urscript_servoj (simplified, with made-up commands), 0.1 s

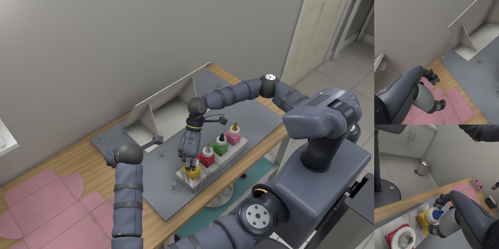R joints 86 12 -87 88 114 -68 -52, 422 103 993, 0 0 -100, -54 84 0, 47, tips 15 16 125, 24 77 125, 6 78 125, -10 41 66, -21 39 59. L joints 102 80 -82 117 81 -75 33, 494 348 1113, 1 0 -100, -100 10 -1, 48, tips 15 -15 125, 24 -78 126, 6 -78 125, -10 -41 66, -21 -39 59. Torso joints 698. Base. Camera -85 600 1985, 50 -45 -74, -67 -74 1
right: servoj([1.5011, 0.2025, -1.5119, 1.5345, 1.9925, -1.1827, -0.9047])
right: rq_move(131)
right: set_thumb([0.015, 0.016, 0.125])
right: set_index([0.024, 0.077, 0.125])
right: set_middle([0.006, 0.078, 0.125])
right: set_ring([-0.010, 0.041, 0.066])
right: set_little([-0.021, 0.039, 0.059])
left: servoj([1.7828, 1.3882, -1.4394, 2.0407, 1.4114, -1.3030, 0.5816])
left: rq_move(128)
left: set_thumb([0.015, -0.015, 0.125])
left: set_index([0.024, -0.078, 0.126])
left: set_middle([0.006, -0.078, 0.125])
left: set_ring([-0.010, -0.041, 0.066])
left: set_little([-0.021, -0.039, 0.059])
set_torso([0.698])
set_base([0.000, 0.000, 0.0000])

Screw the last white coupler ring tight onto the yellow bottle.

right: servoj([1.4844, 0.0588, -1.4744, 1.3142, 2.0881, -1.4906, -1.3534])
right: set_thumb([0.015, 0.015, 0.125])
right: set_middle([0.006, 0.077, 0.125])
left: servoj([1.7843, 1.3884, -1.4383, 2.0401, 1.4136, -1.3047, 0.5806])
left: rq_move(129)
left: set_middle([0.006, -0.079, 0.126])
set_torso([0.697])
set_base([0.000, 0.000, 0.0001])
